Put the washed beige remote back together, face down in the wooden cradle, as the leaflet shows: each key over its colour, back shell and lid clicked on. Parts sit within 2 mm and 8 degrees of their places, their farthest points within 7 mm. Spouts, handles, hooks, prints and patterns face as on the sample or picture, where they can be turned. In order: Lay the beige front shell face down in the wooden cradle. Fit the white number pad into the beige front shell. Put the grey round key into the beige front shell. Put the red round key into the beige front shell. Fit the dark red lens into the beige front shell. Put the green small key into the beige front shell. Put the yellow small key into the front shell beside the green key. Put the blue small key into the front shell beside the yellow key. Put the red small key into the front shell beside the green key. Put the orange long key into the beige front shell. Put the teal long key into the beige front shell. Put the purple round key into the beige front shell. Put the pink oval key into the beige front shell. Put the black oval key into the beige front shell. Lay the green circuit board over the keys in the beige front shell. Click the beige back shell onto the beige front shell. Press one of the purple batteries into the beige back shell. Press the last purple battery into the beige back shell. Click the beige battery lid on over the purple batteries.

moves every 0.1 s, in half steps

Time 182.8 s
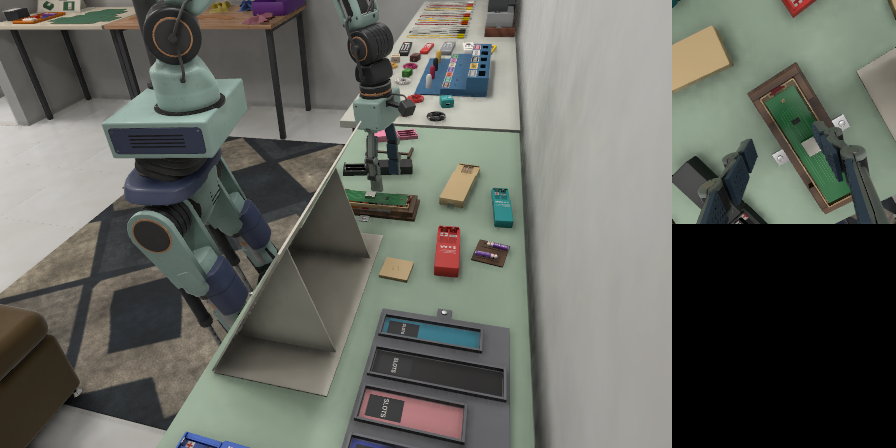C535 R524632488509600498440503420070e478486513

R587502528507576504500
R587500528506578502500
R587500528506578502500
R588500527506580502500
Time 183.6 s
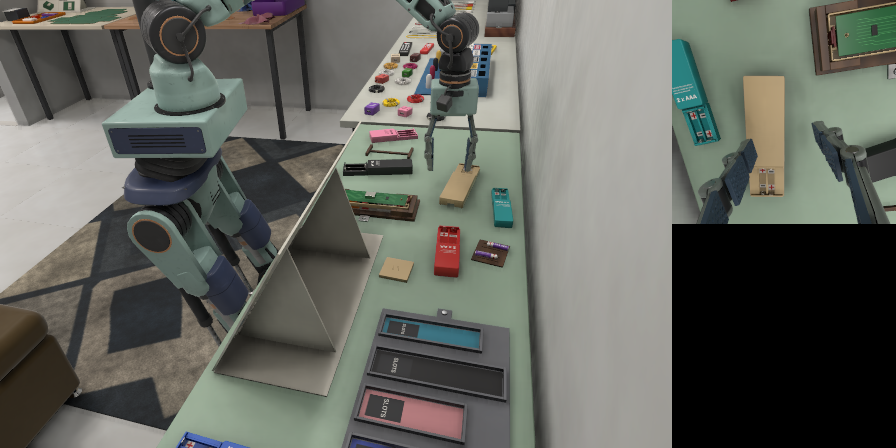C535 R561632500500600499403500523070e493514534

R555508516502550501500
R535508509501532498500
R517508505501514498500
R506506500
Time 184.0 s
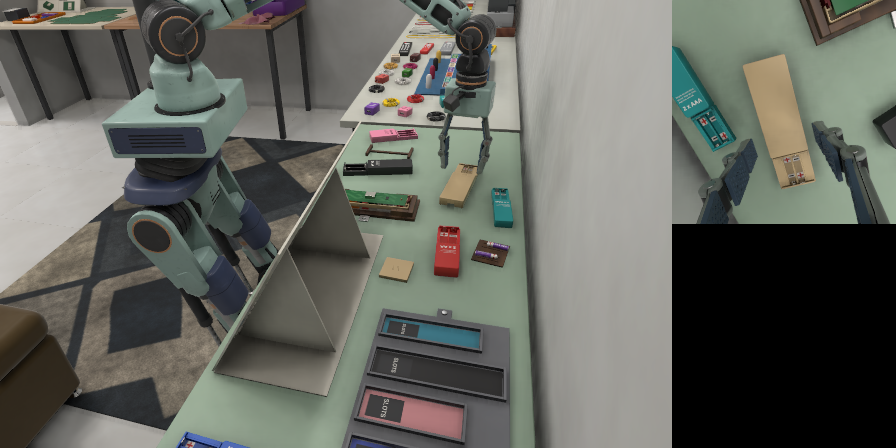C535 R568634501499600500409499542070e497523534

R502504501
R500502500
hold
R500500500498502499500
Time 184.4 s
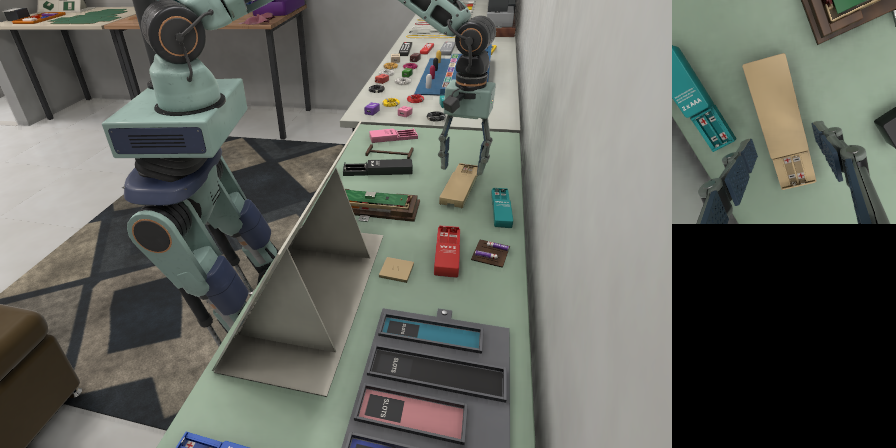C535 R568634501500600500409500542070e497523533

R500500500e499504507
R500500500500500500500e500506506
hold
hold
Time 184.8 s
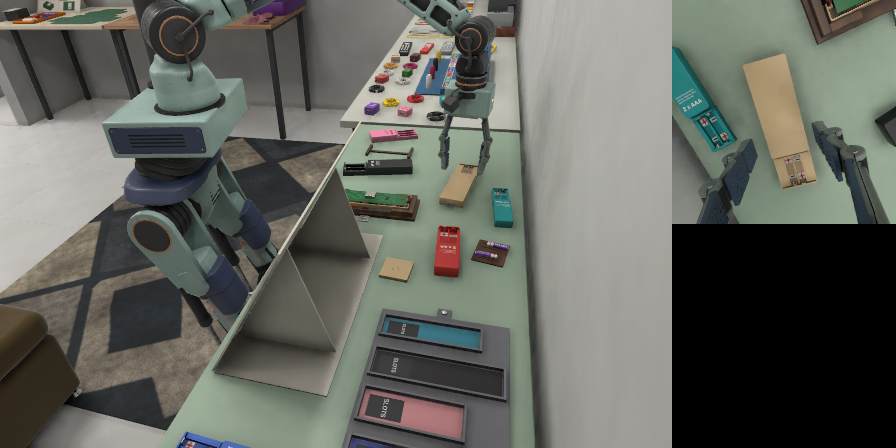C535 R568634501500600500410500543070e497523534

R500510500
R500520500
R500528500
R500528500
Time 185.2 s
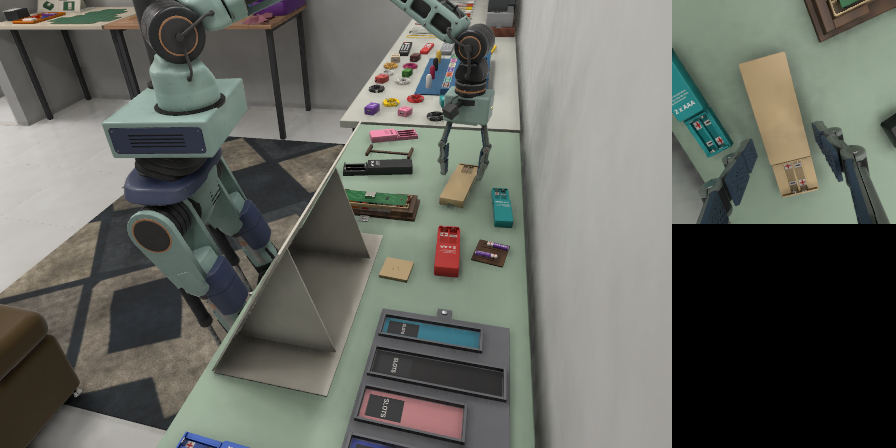C535 R568639501499600500409500543070e498525534

R500526500
R500522500
R500516500
R500510500
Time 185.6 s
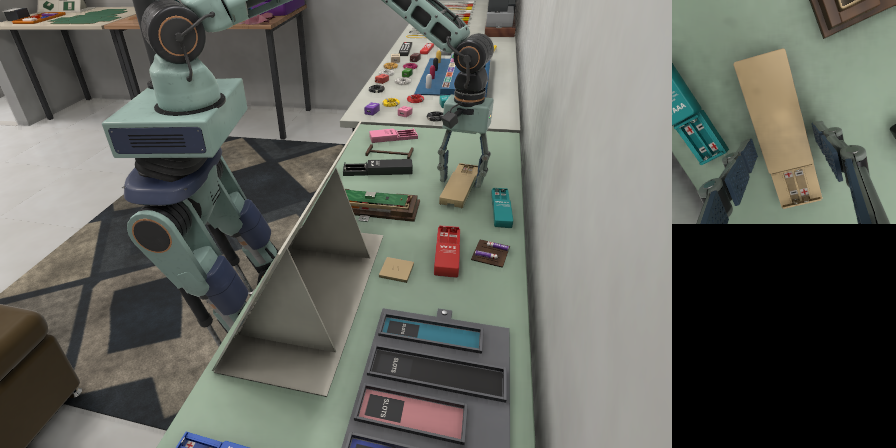C535 R568643501500600500410500543070e499528534

hold
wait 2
R500500500500500500472
hold
hold
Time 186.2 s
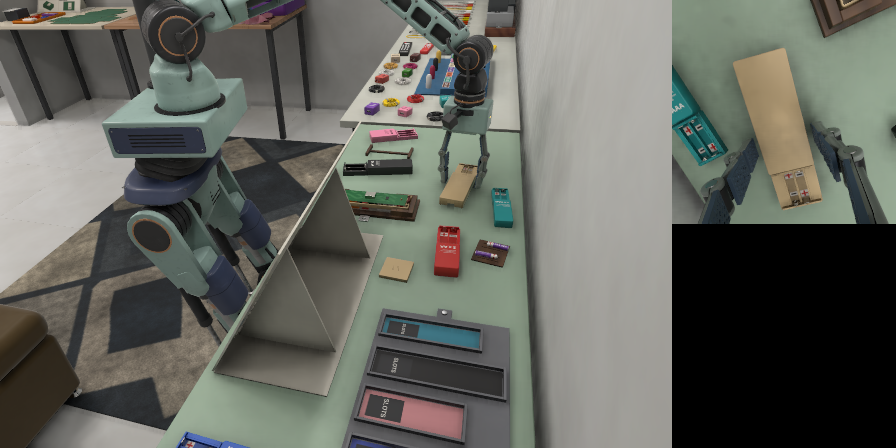C535 R568644501500600500410500543062e499529534

hold
hold
hold
hold
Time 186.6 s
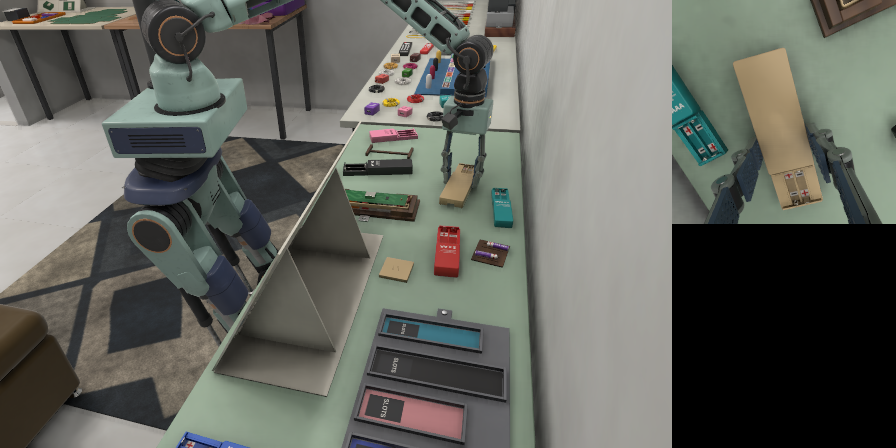C535 R568644501500600500410500543052e499529534

hold
R500486500
R500472500
R500456500
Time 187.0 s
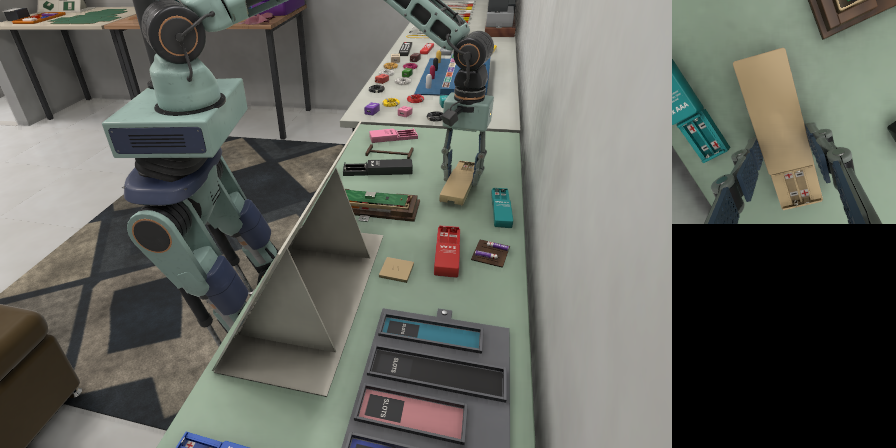C535 R568641501500600500410500543052e499527534

R496450499500496500500
R483454495500486500500
R468466491500472500500
R448482484500452500500e477452502
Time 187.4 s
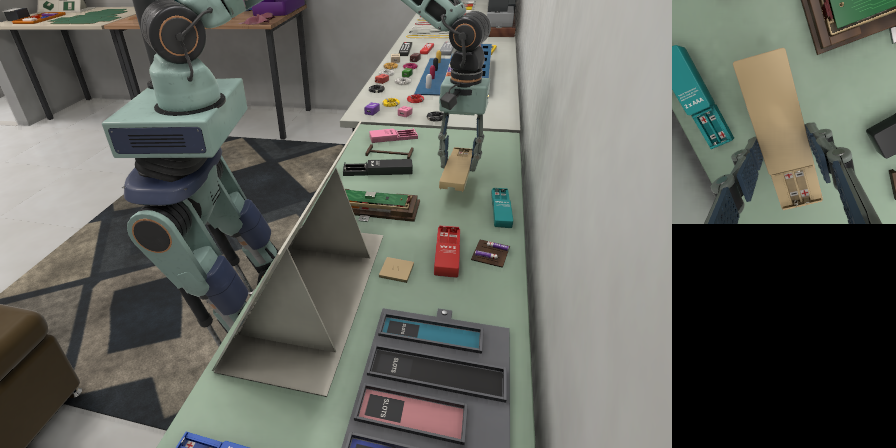C535 R564631500500600500405500532052e495518534

R426494478499436502500
R413500475499426502500
R409500473499420502500
R407500472500418503500
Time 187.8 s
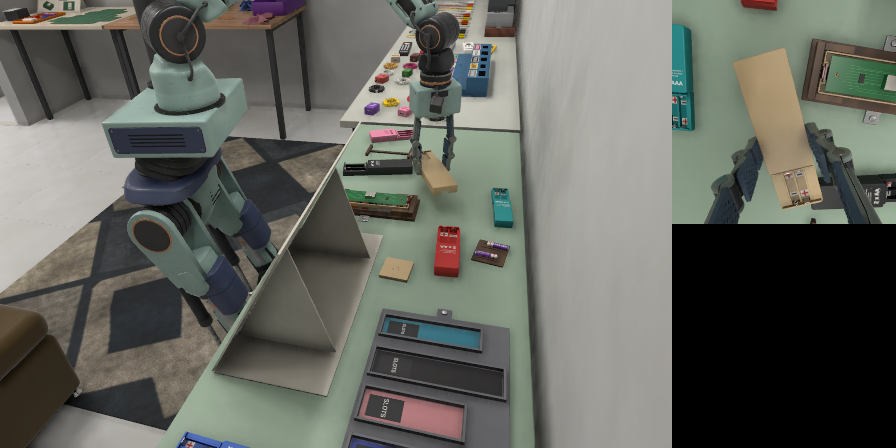C535 R546631495501600500402501479052e489504531

R410500472500418503500
R407500472500418503500
R407500472502418501500e470450450
R413500475500422500500e470456450
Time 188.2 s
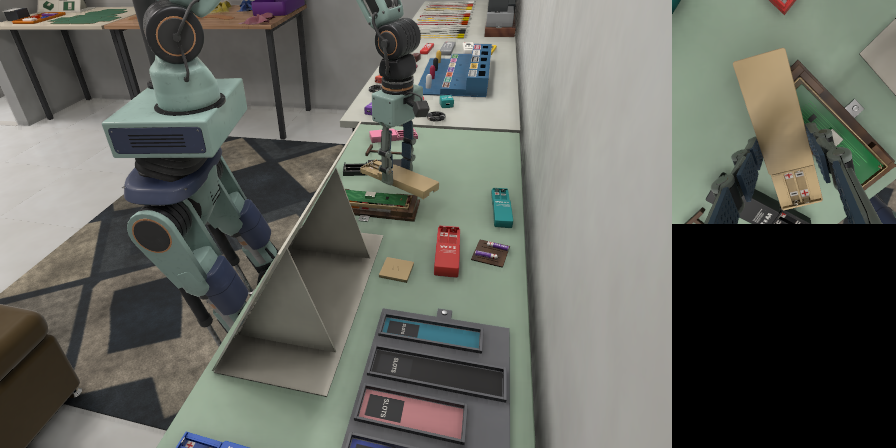C535 R526631489501600500433501426052e482491520

R419500477499428502500
R439502481499444502500
R458506487500462503500
R480508493500480503500
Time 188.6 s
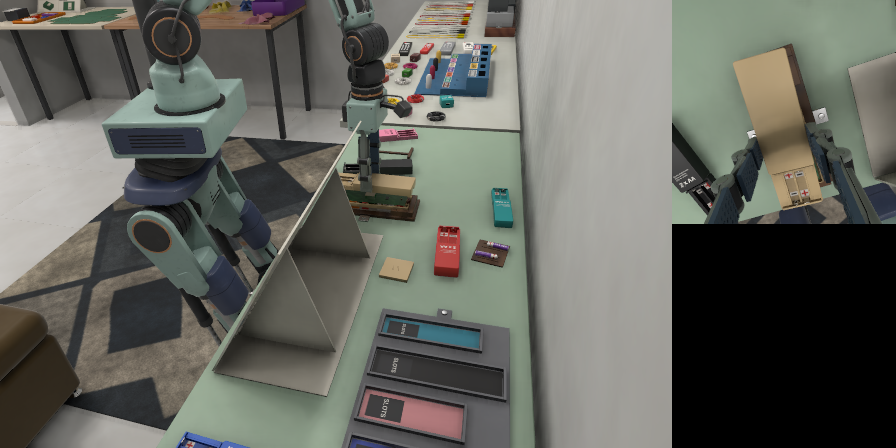C535 R513631485501600500467500406052e477484510

R491508498
R500506500
R503504500
R501502498
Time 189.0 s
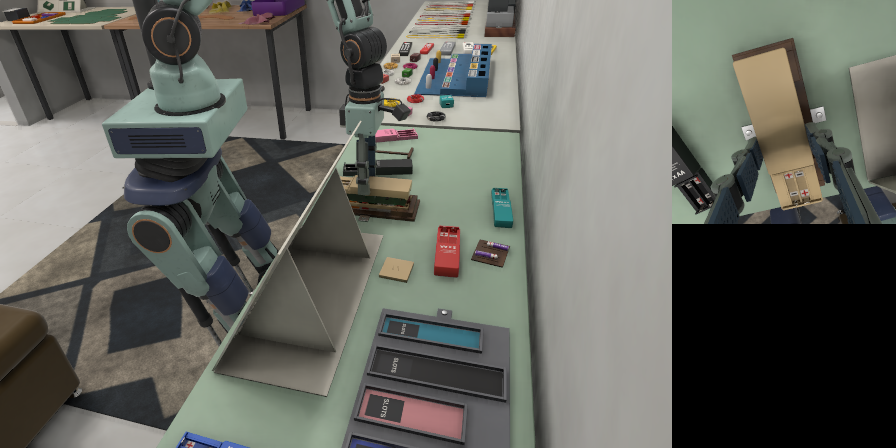C535 R511633485499600500473500404052e478485509

hold
hold
hold
R499510502
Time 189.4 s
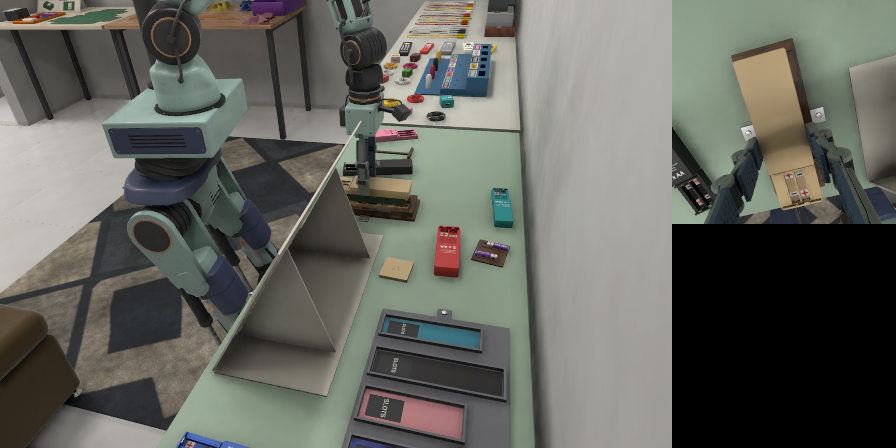C535 R511633485500600500472500404052e478485509

R499520502
R500522500
R502516501
R500512500
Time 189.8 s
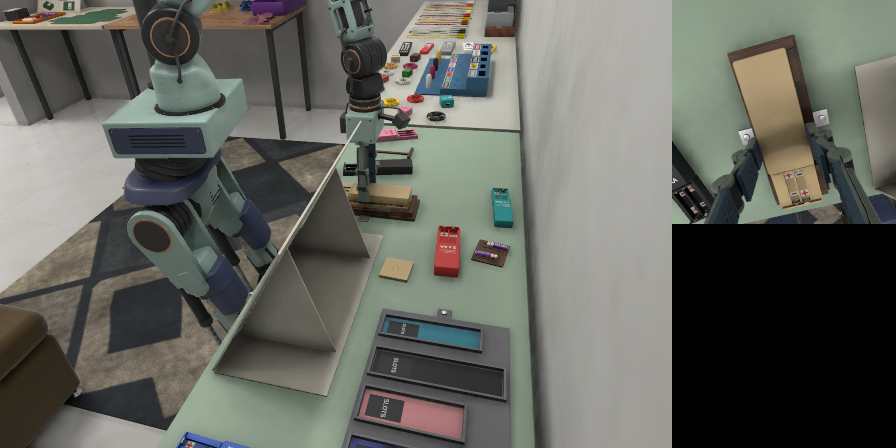C535 R511637485499600500472500404052e481488508

R500510500
R500508500
R500508500
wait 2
R500512500
